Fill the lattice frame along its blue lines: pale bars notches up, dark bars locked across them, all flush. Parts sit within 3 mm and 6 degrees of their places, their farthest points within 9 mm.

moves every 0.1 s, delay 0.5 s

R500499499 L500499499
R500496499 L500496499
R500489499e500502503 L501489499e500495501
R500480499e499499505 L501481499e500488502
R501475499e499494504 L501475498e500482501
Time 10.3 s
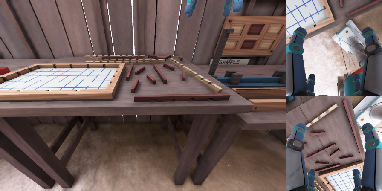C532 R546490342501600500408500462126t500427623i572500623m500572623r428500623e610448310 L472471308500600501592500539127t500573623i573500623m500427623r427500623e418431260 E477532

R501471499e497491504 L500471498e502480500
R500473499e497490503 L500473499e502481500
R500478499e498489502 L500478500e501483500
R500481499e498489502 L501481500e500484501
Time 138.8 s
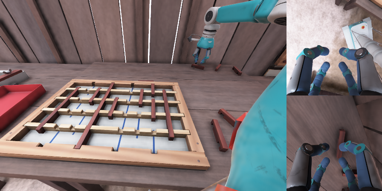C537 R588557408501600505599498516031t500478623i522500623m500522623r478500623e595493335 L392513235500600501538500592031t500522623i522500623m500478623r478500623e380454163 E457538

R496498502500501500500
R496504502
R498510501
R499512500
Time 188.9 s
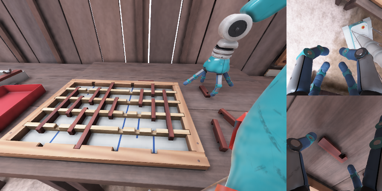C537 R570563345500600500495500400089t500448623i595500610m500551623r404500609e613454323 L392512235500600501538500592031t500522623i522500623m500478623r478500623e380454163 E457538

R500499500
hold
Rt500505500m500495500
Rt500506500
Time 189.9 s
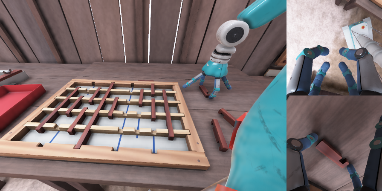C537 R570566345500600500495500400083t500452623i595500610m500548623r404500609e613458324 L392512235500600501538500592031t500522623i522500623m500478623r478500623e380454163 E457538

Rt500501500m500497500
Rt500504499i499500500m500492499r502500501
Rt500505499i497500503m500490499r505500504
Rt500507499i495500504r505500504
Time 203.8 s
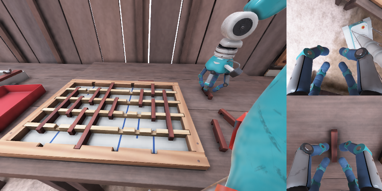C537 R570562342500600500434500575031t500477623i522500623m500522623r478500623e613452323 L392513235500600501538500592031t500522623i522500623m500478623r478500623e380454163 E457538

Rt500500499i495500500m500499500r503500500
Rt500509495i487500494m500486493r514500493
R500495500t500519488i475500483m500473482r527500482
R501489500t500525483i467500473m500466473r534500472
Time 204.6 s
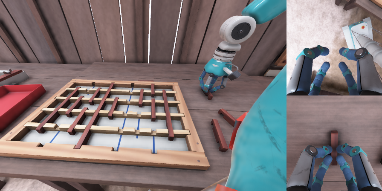C537 R569563342500600500434500575013t500487622i514500623m500514623r486500623e613454323 L392513235500600501538500592031t500522623i522500623m500478623r478500623e380454163 E457538

R469484501
R456490501
R447495502
R443498502e484554526
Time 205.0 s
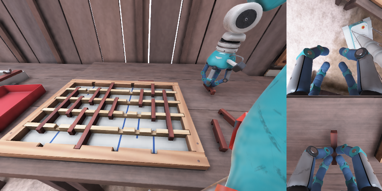C537 R569555342500600500434500575012t500488622i513500622m500513623r486500623e612447321 L392513235500600501538500592031t500522623i522500623m500478623r478500623e380454163 E457538

R442499502
R442498502
R442499502
R442499502
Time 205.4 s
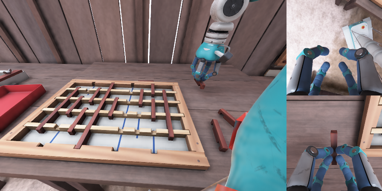C537 R551550343500600500434500575012t500488622i513500622m500513623r486500623e611457326 L392513235500600501538500592031t500522623i522500623m500478623r478500623e380454163 E457538

R442499502
R442499502
R442499501
R442499501
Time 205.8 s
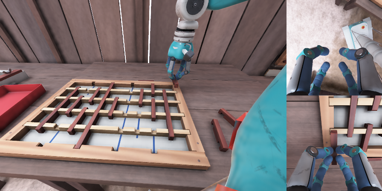C537 R529549344500600500434500575012t500488622i513500622m500513623r486500623e602474335 L392512235500600501538500592031t500522623i522500623m500478623r478500623e380454163 E457538

R442499502
R442498502
R442498502e442501496
R442499502
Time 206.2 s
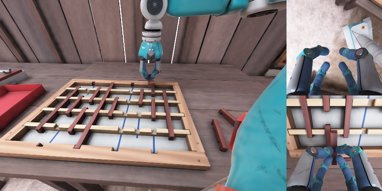C537 R504549345500600500434500575012t500488622i513500622m500513623r486500623e580489342 L392512235500600501538500592031t500522623i522500623m500478623r478500623e380454163 E457538

R442501502
R444503502
R450504502
R458504502
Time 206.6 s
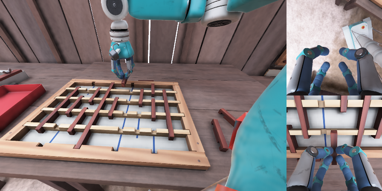C537 R476549346500600500434500575012t500488622i513500622m500513623r486500623e548494343 L392512235500600501538500592031t500522623i522500623m500478623r478500623e380454163 E457538

R471503502
R483501501
R494500500
R499499500
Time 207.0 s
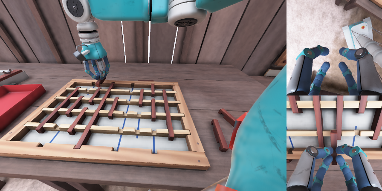C537 R454551346500600500434500575012t500488622i513500622m500513623r486500623e529494338 L392513235500600501538500592031t500522623i522500623m500478623r478500623e380454163 E457538

hold
hold
R501502498504500500500
R501505497507500499500
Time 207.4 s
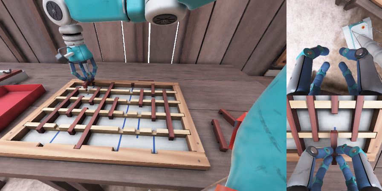C537 R443553347500600500434500575012t500488622i513500622m500513623r486500623e513492330 L392513235500600501538500592031t500522623i522500623m500478623r478500623e380454163 E457538

R500507497505500499500
R500506498502500500500
R501507500
R501508500
R501509500498500500500
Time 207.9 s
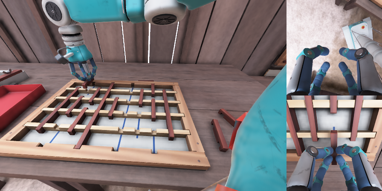C537 R443553347500600502434498575012t500488622i513500622m500513623r486500623e514492330 L392513235500600501538500592031t500522623i522500623m500478623r478500623e380454163 E457538

R501512501495500500500
R501519502494500500500
R501517501496500500500
R501511500498500500500
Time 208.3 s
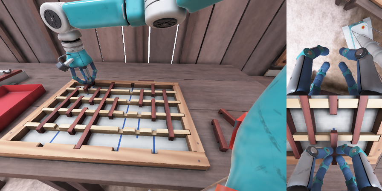C537 R443556346501600507434495575012t500488622i513500622m500513623r486500623e513494329 L392513235500600501538500592031t500522623i522500623m500478623r478500623e380454163 E457538

R501511499
hold
hold
R501506499t500522485i469500475m500468474r533500474
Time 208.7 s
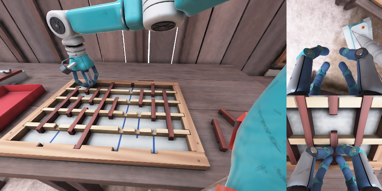C537 R443561347501600502434499575012t500488621i513500622m500513622r486500623e512495327 L392513235500600500538500592031t500522623i522500623m500478623r478500623e380454163 E457538

R501501499t500515490i476500483m500475483r526500482
R501500499t500502498i493500495m500492495r509500495
Rt500492501i506500500m500506500r495500500
Rt500491502i508500501m500508501r493500501
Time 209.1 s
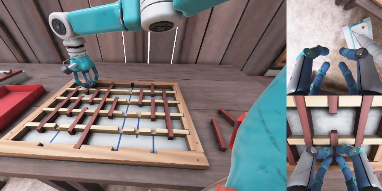C537 R442561347500600501434500575012t500488622i513500622m500513622r486500623e511495327 L392513235500600501538499592031t500522623i522500623m500478623r478500623e379454163 E457538

Rt500489503i509500502m500509502r492500501
R501498500t500495501
R501495499i502500500m500502500r498500500
R500491498i501500500
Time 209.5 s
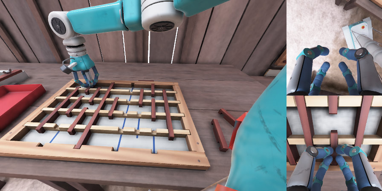C537 R443561347501600501434500575012t500488621i513500622m500513622r486500623e512495327 L392513235500600500538500592031t500522623i522500623m500478623r478500623e380454163 E457538

R500485499
R502480500
R508483501500497500500t500501500
R517488503499494500500e519496515
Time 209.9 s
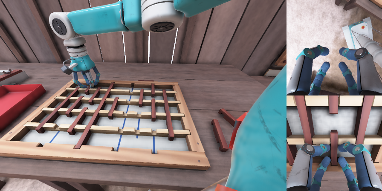C537 R443561347501600500434500575029t500479623i521500623m500521623r479500623e512495327 L392513235500600500538500592031t500522623i522500623m500478623r478500623e380454163 E457538

R531493507498489500500
R543495509497483501500
R552497511497480501500
R557498512497479500500
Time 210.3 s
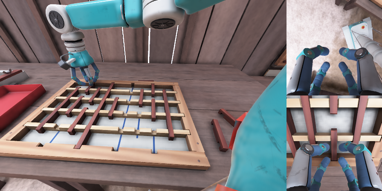C537 R443555347501600500433500575030t500478623i521500623m500521623r479500623e514493330 L392513235500600501538500592031t500522623i522500623m500478623r478500623e380454163 E457538

R558499512497478500500
R557500512497478501500
R557502513497478502500
R556505512497478502500e550492504
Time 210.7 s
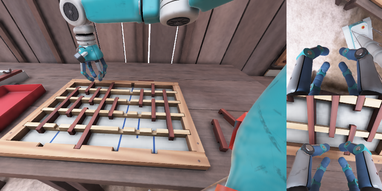C537 R457553350500600497420502560029t500479623i521500623m500521623r479500623e532494339 L392513235500600500538500592031t500522623i522500623m500478623r478500623e380454163 E457538

R549506511497481501500
R541506509498484501500
R528505506499489501500
R517503504499493501500
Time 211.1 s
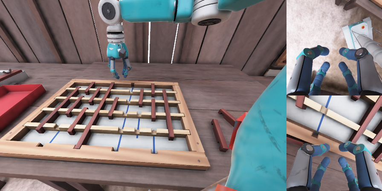C537 R479553355500600494407502536029t500479623i521500623m500521623r479500623e550493344 L392513235500600501538500592031t500522623i522500623m500478623r478500623e380454163 E457538

R508501501
hold
hold
hold
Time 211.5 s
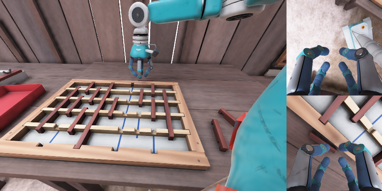C537 R500556360500599490400501508029t500479623i521500623m500521623r479500623e569490344 L392512235500600501538500592031t500522623i522500623m500478623r478500623e380454163 E457538

R500499500t500497501i503500502m500502501r497500501
Rt500485504i515500504m500515504r485500504
Rt500467505i550500500m500533505r450500500
Rt500457500i566500488m500545500r434500488
